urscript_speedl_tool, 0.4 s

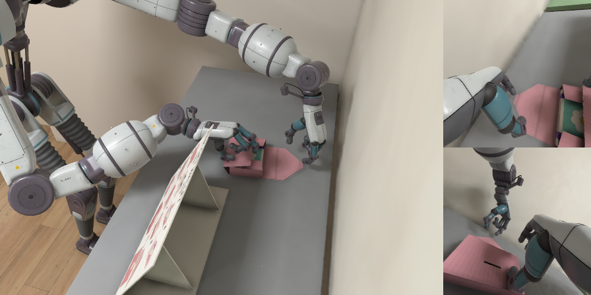R 59 807 804, 59 77 -22, 73 -63 -26, 47, tips 21 9 140, 22 99 146, 8 54 93. L 236 834 845, -31 94 12, -50 -27 82, 41, tips 22 -16 147, 22 -100 148, 8 -55 93. Base. Camera 886, -1 69 72, 100 2 0

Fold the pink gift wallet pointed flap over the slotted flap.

speedl(in_tool([0.000, 0.000, 0.000, 0.00, 0.00, 0.00]), a=5) # right
rq_move(146) # right
set_thumb([0.000, 0.000, 0.000]) # right
set_index([0.000, 0.000, 0.000]) # right
set_middle([0.000, 0.000, 0.000]) # right
speedl(in_tool([-0.015, -0.012, 0.006, -0.09, 0.19, -0.65]), a=5) # left
rq_move(169) # left
set_thumb([0.001, 0.000, 0.000]) # left
set_index([0.000, 0.003, -0.004]) # left
set_middle([0.000, 0.000, 0.000]) # left
set_base([0.000, 0.000, 0.000])
